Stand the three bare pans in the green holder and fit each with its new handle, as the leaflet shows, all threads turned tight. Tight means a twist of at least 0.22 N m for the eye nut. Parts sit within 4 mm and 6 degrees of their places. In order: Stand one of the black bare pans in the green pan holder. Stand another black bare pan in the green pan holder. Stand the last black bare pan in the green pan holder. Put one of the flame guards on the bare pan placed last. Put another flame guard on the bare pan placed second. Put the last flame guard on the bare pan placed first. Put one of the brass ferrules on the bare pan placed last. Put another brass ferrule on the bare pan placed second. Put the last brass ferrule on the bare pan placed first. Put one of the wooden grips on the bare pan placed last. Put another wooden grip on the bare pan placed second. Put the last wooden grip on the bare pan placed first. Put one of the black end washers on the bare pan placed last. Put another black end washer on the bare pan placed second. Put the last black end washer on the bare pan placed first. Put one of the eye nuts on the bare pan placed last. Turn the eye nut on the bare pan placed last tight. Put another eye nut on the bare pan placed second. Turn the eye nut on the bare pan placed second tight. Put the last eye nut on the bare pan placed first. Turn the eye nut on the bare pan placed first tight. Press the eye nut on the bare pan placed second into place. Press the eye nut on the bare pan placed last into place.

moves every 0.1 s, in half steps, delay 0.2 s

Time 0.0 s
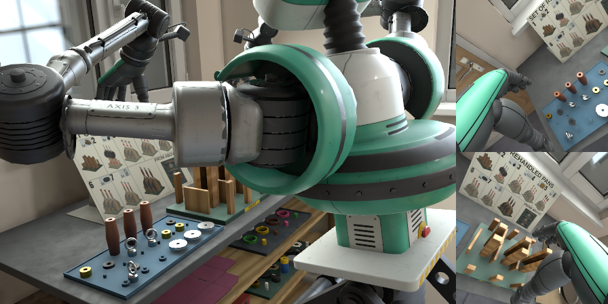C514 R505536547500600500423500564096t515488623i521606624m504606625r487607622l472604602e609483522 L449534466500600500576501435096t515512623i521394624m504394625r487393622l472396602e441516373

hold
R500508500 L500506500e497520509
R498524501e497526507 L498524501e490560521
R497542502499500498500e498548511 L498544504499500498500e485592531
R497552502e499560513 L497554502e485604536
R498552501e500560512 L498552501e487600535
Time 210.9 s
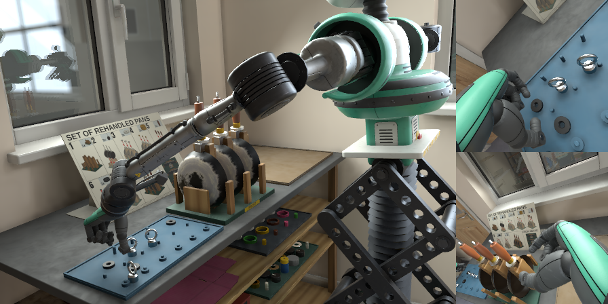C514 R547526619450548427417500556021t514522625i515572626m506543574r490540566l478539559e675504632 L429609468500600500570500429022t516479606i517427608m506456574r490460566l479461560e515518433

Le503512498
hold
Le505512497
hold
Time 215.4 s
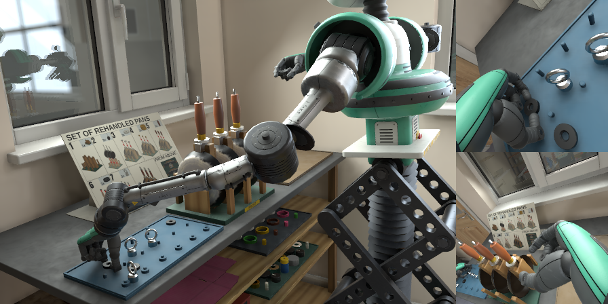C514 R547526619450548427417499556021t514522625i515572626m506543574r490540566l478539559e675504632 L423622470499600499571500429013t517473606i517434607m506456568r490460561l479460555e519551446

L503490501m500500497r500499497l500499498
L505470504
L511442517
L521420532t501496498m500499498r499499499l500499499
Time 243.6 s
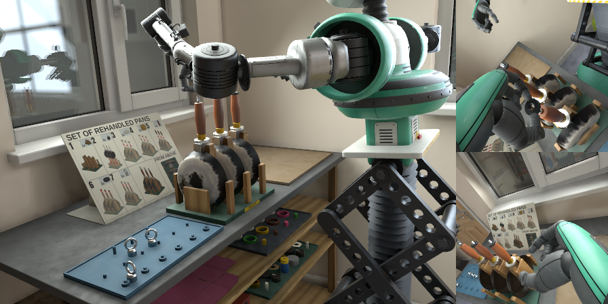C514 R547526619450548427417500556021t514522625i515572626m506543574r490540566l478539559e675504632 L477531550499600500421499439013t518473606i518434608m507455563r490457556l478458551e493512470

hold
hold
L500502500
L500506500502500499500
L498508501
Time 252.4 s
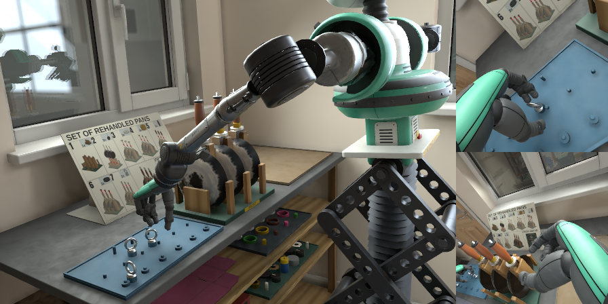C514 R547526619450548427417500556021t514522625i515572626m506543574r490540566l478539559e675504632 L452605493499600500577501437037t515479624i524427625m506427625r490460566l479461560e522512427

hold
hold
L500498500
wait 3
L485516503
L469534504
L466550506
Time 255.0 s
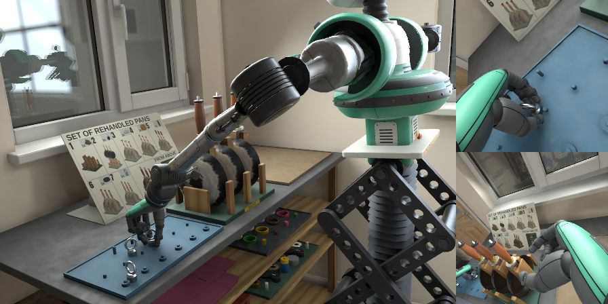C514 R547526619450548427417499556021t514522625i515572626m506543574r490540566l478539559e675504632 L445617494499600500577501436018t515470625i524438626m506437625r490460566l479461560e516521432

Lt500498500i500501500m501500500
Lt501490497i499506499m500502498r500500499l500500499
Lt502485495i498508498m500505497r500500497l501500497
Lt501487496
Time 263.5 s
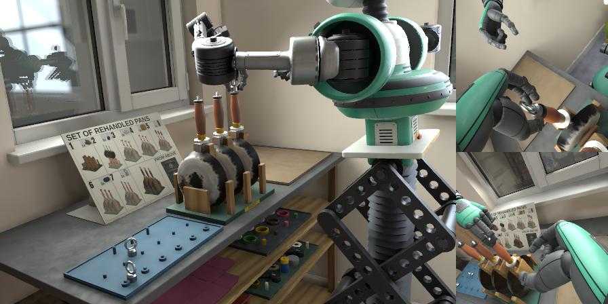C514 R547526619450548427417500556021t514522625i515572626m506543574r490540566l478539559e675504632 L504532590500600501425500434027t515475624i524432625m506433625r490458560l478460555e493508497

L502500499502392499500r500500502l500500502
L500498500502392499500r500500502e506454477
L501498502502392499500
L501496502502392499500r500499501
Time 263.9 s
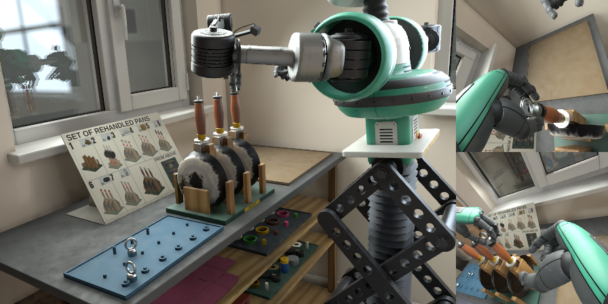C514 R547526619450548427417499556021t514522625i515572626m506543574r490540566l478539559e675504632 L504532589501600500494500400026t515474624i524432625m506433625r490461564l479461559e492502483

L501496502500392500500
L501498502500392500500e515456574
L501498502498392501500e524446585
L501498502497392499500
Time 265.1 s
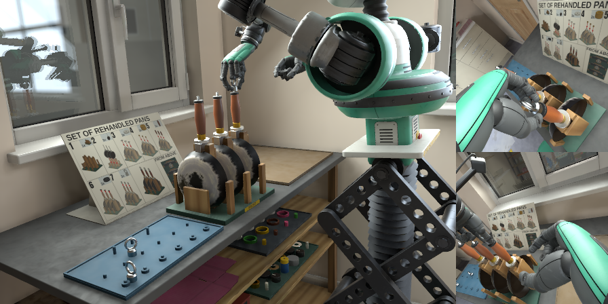C514 R547526619450547427417499556021t514522625i515572626m506543574r490540566l478539559e675504632 L504531590500600503583498556019t515469623i523435625m506435625r490460565l479461559e511474519

Lt501493498i500503499m500504499r500500499l500500499
Lt501483495i499509498m500509497r500500497l501500497
Li499509498
Li499508498m500508497r500500497l501499497
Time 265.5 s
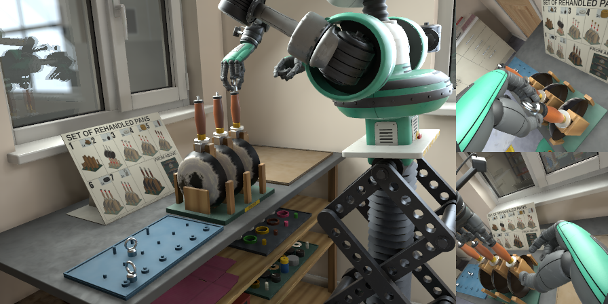C514 R547526619450548427417500556021t514522625i515572626m506543574r490540566l478539559e675504632 L504532590501600503582498557017t515468624i523436625m506436625r490460565l479461559e511474520

Li499508497r500500497
Lt501485495l500500498
Lm499508497r500500497l500500498
Lt501484495l500500498
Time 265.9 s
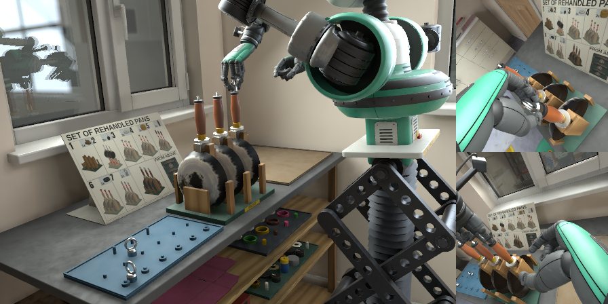C514 R547526619450548427417500556021t514522625i515572626m506543574r490540566l478539559e675504632 L504532590500600503582498557013t516466624i524438625m506438625r490460561l479460555e511474520

L500498500500508500500r500499497l500499498
L500500500500544500500t501483494i498508498l500499498
L500500500501582502500i498509497e480484439
L499500498502602503500r499499499l500499499
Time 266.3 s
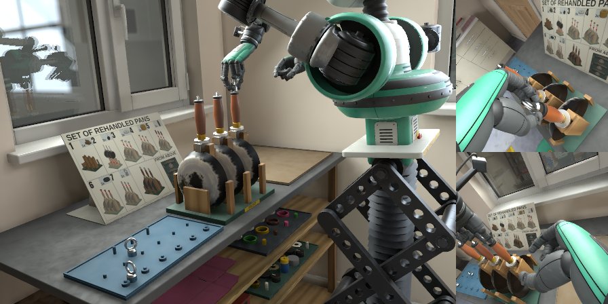C514 R547526619450548427417500556021t514522625i515572626m506543574r490540566l478539559e675504632 L504532590501600502583498556013t516466624i524438625m505439625r490460558l479460553e511474519

L499500498502606503500
L499500498501608502500e465514406
L500500500501608502500t500484494r500498499
L500500500501608502500
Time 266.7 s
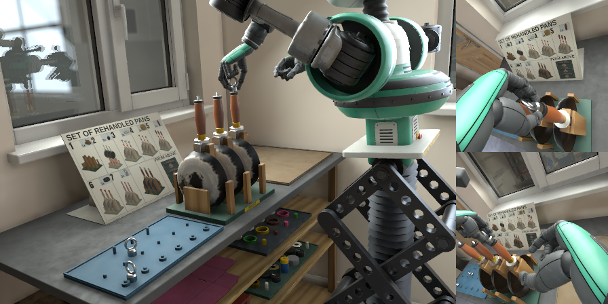C514 R547526619450548427417499556021t514522625i515572626m506543574r490540566l478539559e675504632 L504532590500600502600500492012t516466624i524437625m505439625r490458557l478458551e505473505

L500500500501606502500e473546418
L499500498503604501500
L497500499503604501500
L497500499503600501500
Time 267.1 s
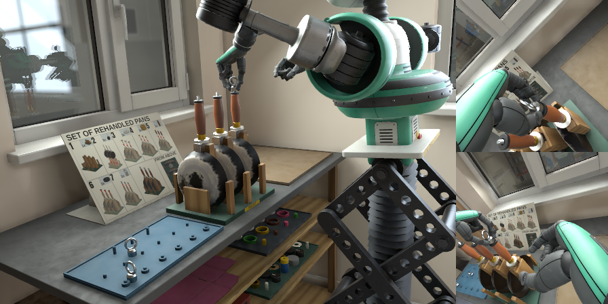C514 R547526619450548427417499556021t514522625i515572626m506543574r490540566l478539559e675504632 L504532590500600501565501424012t516466624i524437625m505439625r490457556l478458551e498480487

L497500502503598501500
L498500501503600501500e483570521
L499500503500604500500
L499500503500608500500
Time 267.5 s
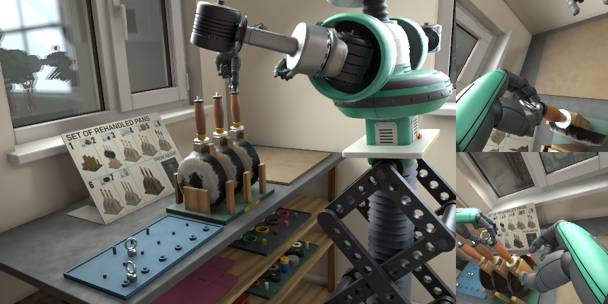C514 R547526619450548427417499556021t514522625i515572626m506543574r490540566l478539559e675504632 L504532590499600502498502400012t516466624i524437625m505439625r490457556l478458551e494492481

L501498502500610500500e500528584
L503498501500608500500
L503498501500608500500t499486495i499509497e518506605
L503498501500608500500t499493498i499504499m500503499
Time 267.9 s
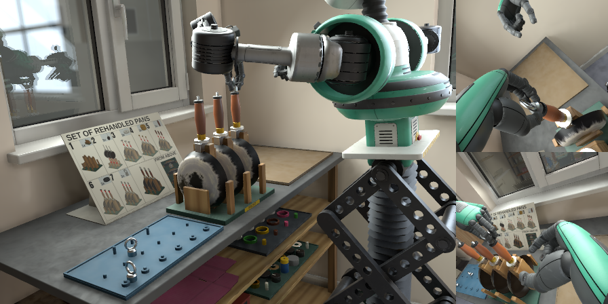C514 R547526619450548427417500556021t514522625i515572626m506543574r490540566l478539559e675505632 L503532590499600503429501429012t516465624i524437625m505439625r490457556l478458551e493502493

L501498502498608501500t500501500i500499500m500499500
L503498501498578501500e535486582
Lt500501500i500498500m500498500
L501498497498478501500t500501500i500498500m500498500
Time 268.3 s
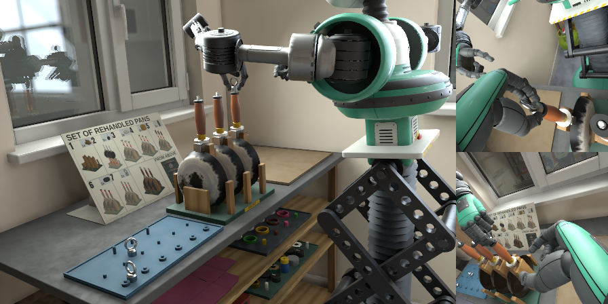C514 R547526619450548427417499556021t514522625i515572626m506543574r490540566l478539559e675504632 L503532590500600504400501499014t516467624i524437625m505438625r490457556l478458551e498503515

L499502496497430499500t500503500i500497500m500496500
L499500496498402497500i500498500e465508401
L501498497499392496500t499503500r500501502l500501501
L502498499499390496500t499503500r500500503l500500503
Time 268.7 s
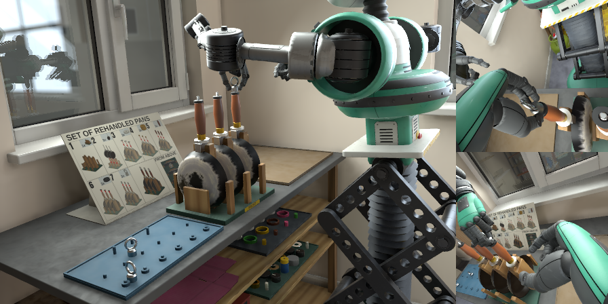C514 R547526619450547427417500556021t514522625i515572626m506543574r490540566l478539559e675504632 L503532591500600503400500491020t516469624i524434625m505435625r490457556l478458551e497502513

L503498501499392496500m501499500r500501504l501502505e490484404
L503498501501392497500r500503505l500501503
L502498499501392497500t500501500r500503504l501502504
L502498499502392496500r500502504e511452447
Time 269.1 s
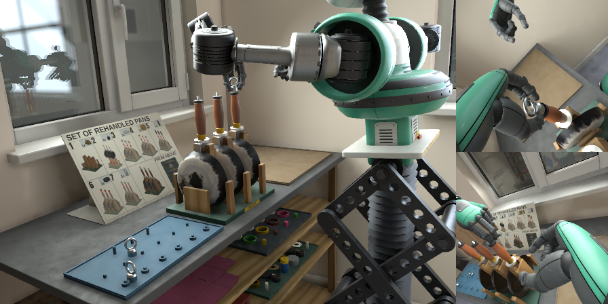C514 R547526619450548427417500556021t514522625i515572626m506543574r490540566l478539559e675504632 L503532590500600502435501424025t515473624i524433625m505433625r490457559l478459554e493501492

L500498500502396496500r500500502
L501498502501396497500r500500502l500500502
L501500502499394498500
L501498502499392498500r500499502e518442543
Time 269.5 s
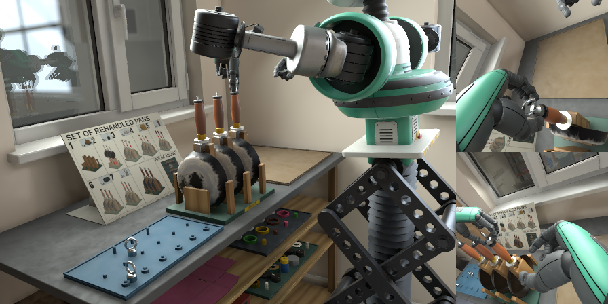C514 R547526619450548427417500556021t514522625i515572626m506543574r490540566l478539559e675504632 L503532590501600502506502400026t515474624i524433625m506433625r490460564l479461558e494492481

L501498502499392498500
L501498502499392498500
L500498500497392499500e531458592
L500500500497392499500
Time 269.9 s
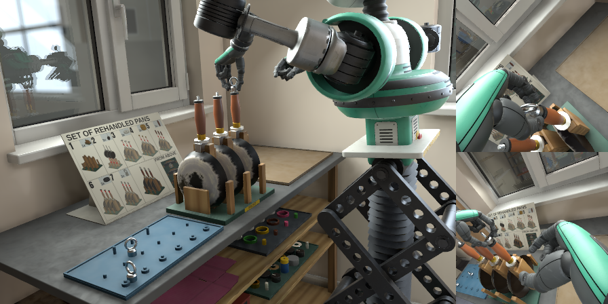C514 R547526619450548427417499556021t514522625i515572626m506543574r490540566l478539559e675504632 L503532590502600503573501432026t515474624i524433625m506433625r490460566l478461560e498481489

L500498500497392499500
L500500500496392498500t500499500i500501500m500501500e538494595
L502500499496392498500t500495499i500502499m500502499r500500499e545490588
L503500501496420498500t500498500i500502500m500502500e541486564
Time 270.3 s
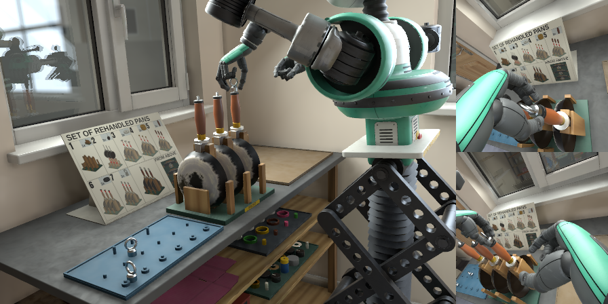C514 R547526619450548427417499556021t514522625i515572626m506543574r490540566l478539559e675504632 L503532590501600504600499503026t515474624i524433625m506433625r490459566l478461560e504476507

L503496501497462499500t500499500i500501500m500501500
Lt500492498i499504499m500504499r500500498l501500498
L501500497500498500500t500501500i500499500m500499500r500500501l501500500
Lt500498500i500501500m500502500r500501500
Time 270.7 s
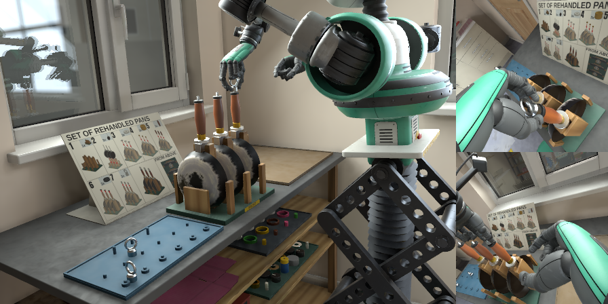C514 R547526619450548427417500556021t514522625i515572626m506543574r490540566l478539559e675504632 L503532591500600503584498555022t515471624i524435625m506434625r490459566l478461560e512473520

L500500500t501491498i500504500m500505499r500500498l500499498
Lt502483495i499508498m500509497l500500497
Lt501485495i499507498r500500497
Lt501485495i499507498m499510496r500500497l501500498
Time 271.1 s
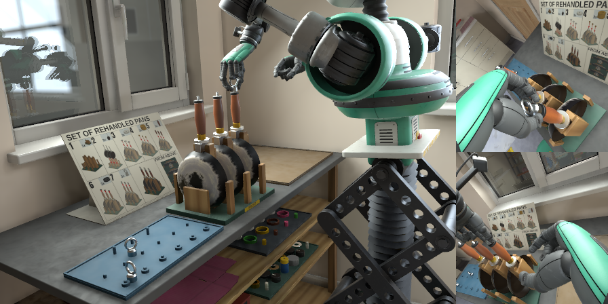C514 R547526619450548427417500556021t514522625i515572626m506543574r490540566l478539559e675504632 L503532590500600503583498556016t516468623i523437625m506436625r490460565l479461559e512473520

Lt500491498i499504499m499507498l501499498
Lr500500497l501499498
Lt500490497l500500498
Lt501489497i500504499m500507498r500499497l500500498
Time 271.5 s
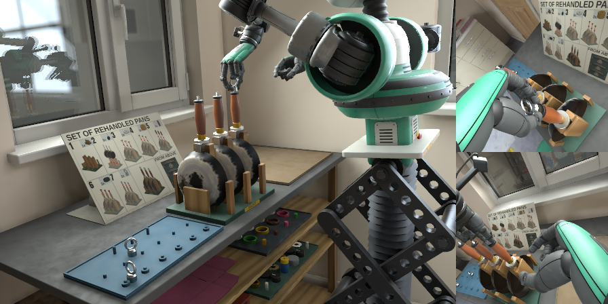C514 R547526619450548427417500556021t514522625i515572626m506543574r490540566l478539559e675504632 L503532590500600502583498556014t516467623i523439624m506437625r490460561l479460555e512474520

L500500500500528500500
L500500500501568502500l500499498
L499500498501596502500t500489496r499499498e471488423
L501500497501606502500t498488496i499505499m500507497
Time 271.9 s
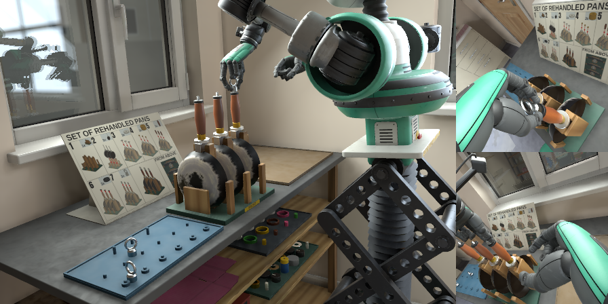C514 R547526619450547427417500556021t514522625i515572626m506543574r490540566l478539559e675504632 L503532591501600502590499544013t517466624i524439624m506437625r491459558l479460553e511473519

L499500498501608502500t498487496i499506499m500508497r499499499l500499499
L500500500501608502500t498485495i499507498m500509496r500498499e464524404
L500500500503606501500t498484494m500510496
L500500500503606501500e470544414
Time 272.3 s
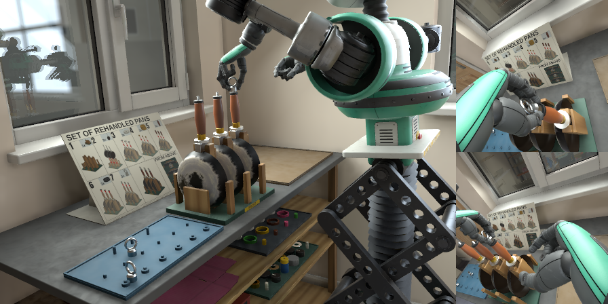C514 R547526619450548427417499556021t514522625i515572626m506543574r490540566l478539559e675504632 L503532590501600502595500469012t517466624i524440625m506438625r490458556l478459551e504473502

L497500499504606502500t497484494
L497500499504604502500
L497500499503602501500e483552466
L497500502501602502500
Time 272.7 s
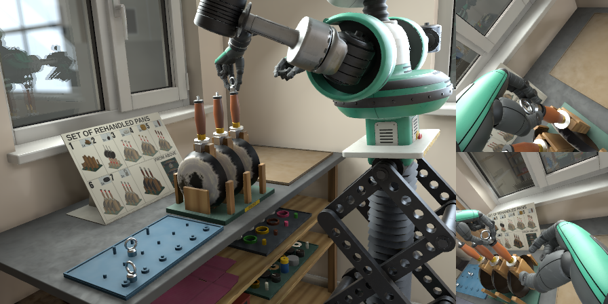C514 R547526619450548427417499556021t514522625i515572626m506543574r490540566l478539559e675504632 L504532590500600502547501412011t517466623i524441624m506438625r490457556l478458551e498482485

L497500502501602502500
L497500502502604499500
L497500502502606499500
L498500504502608499500e496532579
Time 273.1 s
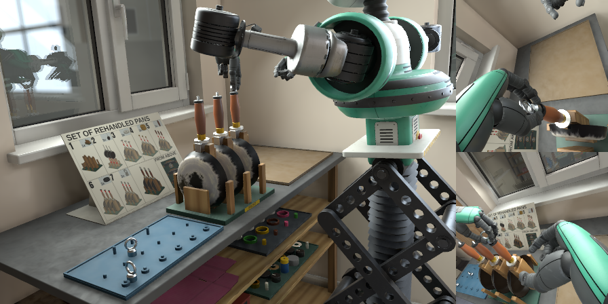C514 R547526619450548427417499556021t514522625i515572626m506543574r490540566l478539559e675504632 L504532590499600502475501403012t517466624i524441624m506438625r490457556l478458551e494493482

L501500504500608500500
L501500504501608502500
L502500503500608500500t498491497i499503499m500505498e525506608
L501500502498608501500t500499500i500501500m500501500
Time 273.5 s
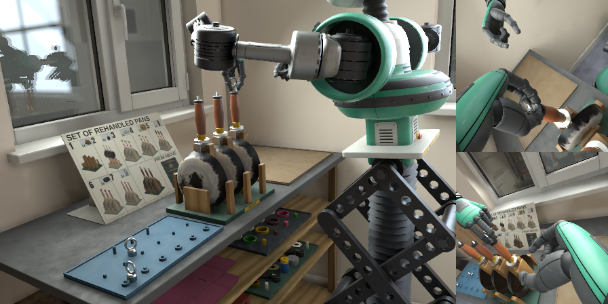C514 R547526619450548427417499556021t514522625i515572626m506543574r490540566l478539559e675504632 L503532590499600503415501448012t517466623i524441624m506438625r490457556l478458551e493500496

L503500501498588501500t500501500i500499500m500499500
L503500501498548501500t500501500i500498500m500499500
L502500499497496499500t499502500i500498500m500498500e502494499
L501500497497442499500t499502500i500497500m500498500e478496448
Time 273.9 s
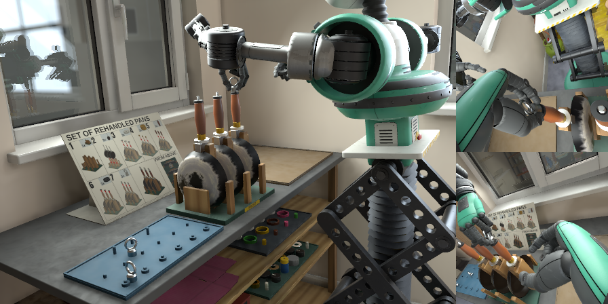C514 R547526619450548427417500556021t514522625i515572626m506543574r490540566l478539559e675505632 L503532591501600504401500512015t518468624i524440625m505436626r490457556l478458551e499501517

L498500497499408498500t499503500i500496500m500496500
L498500497499396496500i500497500m500498500
L501498497499392496500t499502500i500498500r500501502l500501501e477494398
L503498501499392496500t499502500i500499500
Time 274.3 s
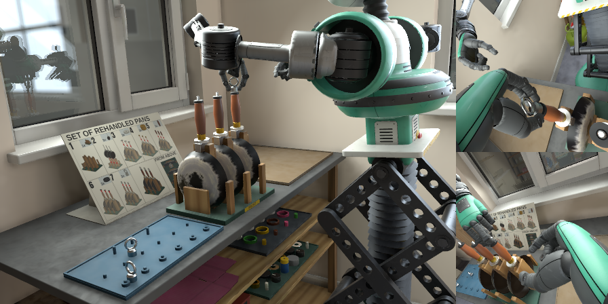C514 R547526619450547427417499556021t514522625i515572626m506543574r490540566l478539559e675504632 L503532590499600502405500469021t517471624i524436625m505433625r490457556l478458551e496501509

L503498501501392497500t499502500i500498500r500502506l501502505e497470411
L503498501501392497500i500498501m501500500r500501504l501501504
L502498499501394497500
L502500499502396496500t499501500r500500502l500500502e515448461
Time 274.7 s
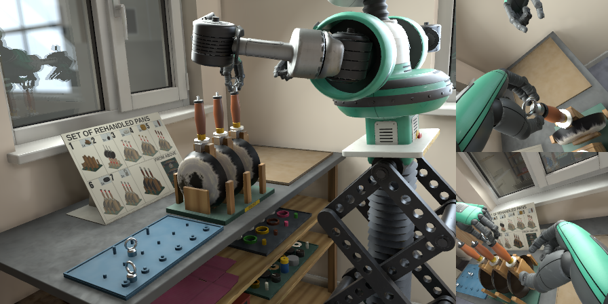C514 R547526619450547427417500556021t514522625i515572626m506543574r490540566l478539559e675504632 L503532590500600501453501411025t516473624i524434625m506432626r490459560l479460554e493498489

L501498502501398497500
L501498502501398497500r500500502l500500502
L501498502499398498500r500500502l500500502e522440534
L501498502500396500500r500500502
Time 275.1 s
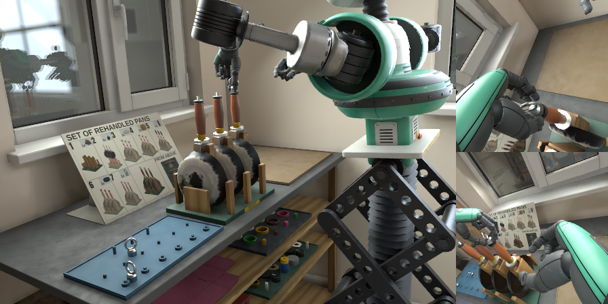C514 R547526619450548427417500556021t514522625i515572626m506543574r490540566l478539559e675504632 L503532590501600502526501403026t515474624i524433626m506433625r490459563l478460557e496488481

L501498502498394501500l500500502e529444574
L500498500497392499500r500501501
L498498501499392498500r500501501e537462593
L500500500499392498500r500501501
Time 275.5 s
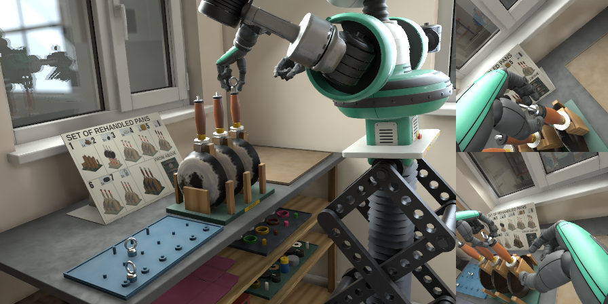C514 R547526619450548427417499556021t514522625i515572626m506543574r490540566l478539559e675504632 L503532590501600503585501447026t515474624i524433626m506433625r490459565l478461559e500476490

L500498500496392498500t500497501i500504500m500504500
L503498501496394498500t500498500i499503499m500502499e536502591
L503500501496406498500t500500501i500502500m500501500
L503500501497444499500t500498500i500502500m500501500
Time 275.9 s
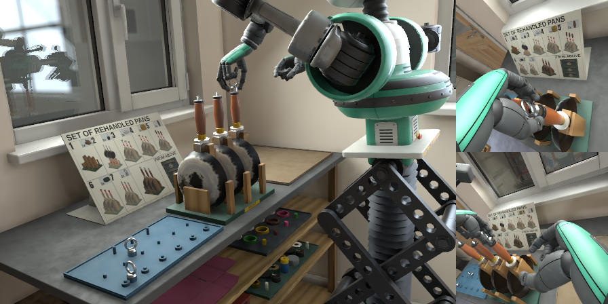C514 R547526619450548427417499556021t514522625i515572626m506543574r490540566l478539559e675504632 L503532590501600503598498521023t515473624i524435626m506434626r490460566l478460560e508471509

Lt501491498i500504499m500504499r500500499l501500499
Lt500498500i500501500m500501500l501500500
Li500503500r500500501
Li500503500r500500501
